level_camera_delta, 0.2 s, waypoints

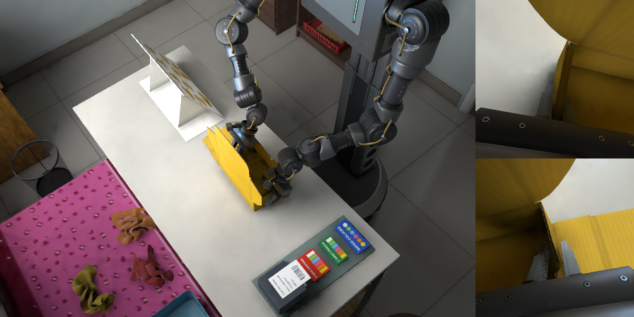R -132 1494 981, -51 79 -33, -55 0 84, 22. L -2 1501 777, -41 87 -27, -55 0 84, 9. Base. Camera 1522, -6 84 54, 100 7 0

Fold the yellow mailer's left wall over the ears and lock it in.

R508474506499500501500 L500503498499499502491 B500500500
